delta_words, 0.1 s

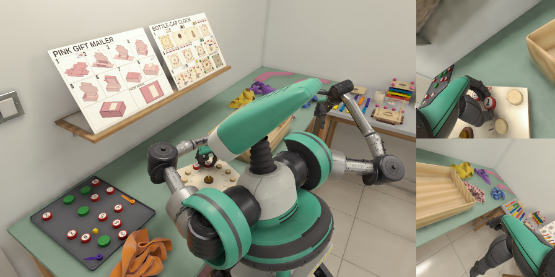R 502 617 1099, -2 100 -1, 11 1 99, 96, tips 15 -12 123, 21 106 124, 4 106 125, -13 107 122, -28 104 102. L 2 773 980, 0 100 -1, 94 0 -33, 26, tips 14 -25 125, 25 -69 126, 6 -65 125, -10 -43 56, -22 -41 51. Base. Camera 824, 0 55 84, 100 -1 0

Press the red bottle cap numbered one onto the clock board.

R right 0t500500500 L up 10 cw 2 open 8t500505500i500496500m500494500r500501502l500501502
